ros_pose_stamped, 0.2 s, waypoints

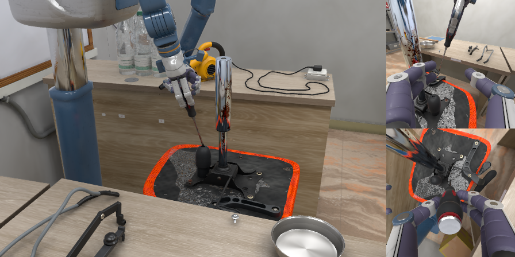R 459 -224 973, 18 26 -95, 39 -90 -17, 25, tips 0 -24 145, 12 18 146, -12 18 146. L 378 -43 932, 40 -90 -17, -91 -41 0, 50, tips 0 34 145, 12 -33 147, -12 -33 147. Camera 831 -1193 1364, -31 85 -42, 94 34 -2
right_pose: {position: {x: 0.4586, y: -0.2242, z: 0.9729}, orientation: {x: -0.969, y: -0.188, z: -0.116, w: 0.111}}
right_gripper: {position: 0.0250}
right_thumb: {thumb_x: 0.0000, thumb_y: -0.0241, thumb_z: 0.1447}
right_index: {index_x: 0.0115, index_y: 0.0182, index_z: 0.1460}
right_middle: {middle_x: -0.0115, middle_y: 0.0179, middle_z: 0.1460}
left_pose: {position: {x: 0.3778, y: -0.0426, z: 0.9321}, orientation: {x: 0.642, y: -0.417, z: 0.539, w: 0.351}}
left_gripper: {position: 0.0499}
left_thumb: {thumb_x: 0.0000, thumb_y: 0.0341, thumb_z: 0.1454}
left_index: {index_x: 0.0115, index_y: -0.0329, index_z: 0.1466}
left_middle: {middle_x: -0.0115, middle_y: -0.0329, middle_z: 0.1465}

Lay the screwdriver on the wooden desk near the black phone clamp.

right_pose: {position: {x: 0.4722, y: -0.2475, z: 0.9698}, orientation: {x: -0.983, y: -0.111, z: -0.126, w: 0.074}}
right_gripper: {position: 0.0104}
right_thumb: {thumb_x: 0.0000, thumb_y: 0.0004, thumb_z: 0.1349}
right_index: {index_x: 0.0115, index_y: -0.0011, index_z: 0.1382}
right_middle: {middle_x: -0.0115, middle_y: -0.0010, middle_z: 0.1381}
left_pose: {position: {x: 0.3777, y: -0.0423, z: 0.9319}, orientation: {x: 0.641, y: -0.417, z: 0.540, w: 0.351}}
left_gripper: {position: 0.0501}
left_thumb: {thumb_x: 0.0000, thumb_y: 0.0344, thumb_z: 0.1454}
left_index: {index_x: 0.0115, index_y: -0.0332, index_z: 0.1467}
left_middle: {middle_x: -0.0115, middle_y: -0.0333, middle_z: 0.1465}
